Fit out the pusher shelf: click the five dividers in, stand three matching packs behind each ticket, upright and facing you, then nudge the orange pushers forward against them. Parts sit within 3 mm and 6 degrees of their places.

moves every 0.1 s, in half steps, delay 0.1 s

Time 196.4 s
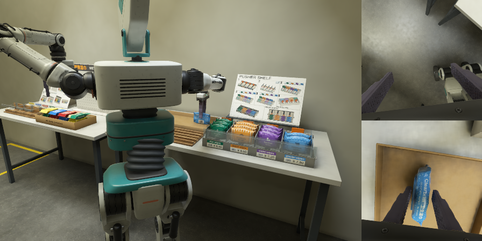C518 R542625653500600500455500411046e553553578 L352568552500600500595500530128e334500478

R500500500500500500492
hold
hold
hold
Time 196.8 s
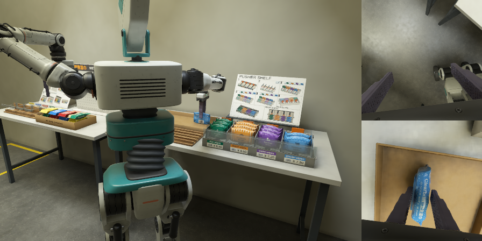C518 R542625653500600500455500411040e553553578 L352568552500600500595500530128e335500478

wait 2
R500472500
R500438500
R500404500
R502386497500498500500
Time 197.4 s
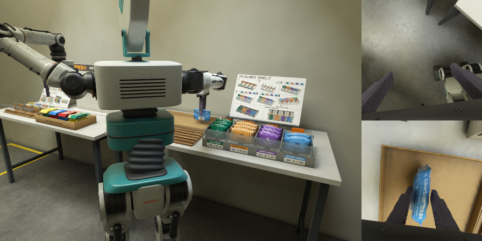C518 R542616653500600500455500411040e554551578 L352568552500600500595500530128e335500478

R508382484500492500500
R518396464500486500500
R536434431500474500500
R551474402500460500500
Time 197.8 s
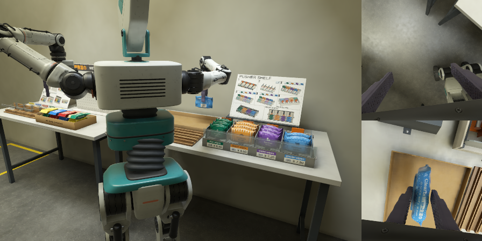C518 R545592647500600501462500407040e558542576 L352568552500600500595500530128e335500478

R560496389498454499500
R562500390497452501500
R567500393499448502500
R573498397499442502500
